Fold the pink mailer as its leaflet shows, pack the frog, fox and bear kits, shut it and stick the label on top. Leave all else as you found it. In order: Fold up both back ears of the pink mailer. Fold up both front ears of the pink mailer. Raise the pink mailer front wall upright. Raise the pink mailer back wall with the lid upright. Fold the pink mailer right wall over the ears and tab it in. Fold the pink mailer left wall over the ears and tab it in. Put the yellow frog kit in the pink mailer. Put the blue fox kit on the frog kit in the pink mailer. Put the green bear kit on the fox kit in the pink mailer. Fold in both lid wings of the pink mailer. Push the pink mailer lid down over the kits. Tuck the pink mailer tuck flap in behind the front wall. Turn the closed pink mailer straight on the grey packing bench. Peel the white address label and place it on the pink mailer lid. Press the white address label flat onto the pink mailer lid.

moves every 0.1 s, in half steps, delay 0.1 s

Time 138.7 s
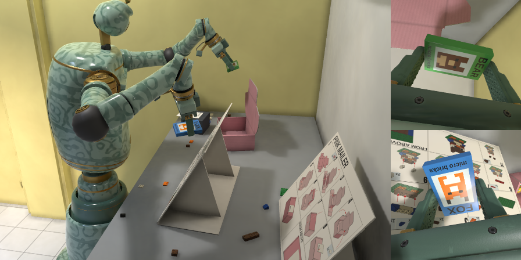C524 R493613519510595529472474593054e431586460 L538597656560580505503492600084e465593698

R534490603491482492500
R530496602487488494500
R527500603483492496500
R521508603483494496500
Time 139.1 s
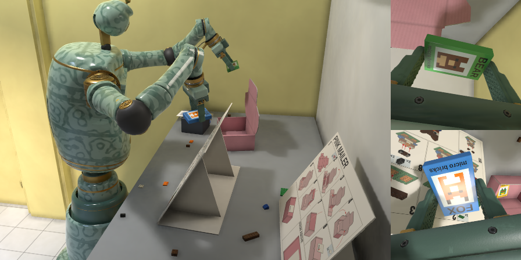C524 R500611541510597522460484590054e457586470 L539597656560580505503492600084e465593698

R518512603483494496500
R516514604483494496500
R514516602483494496500
R514520605483494496500
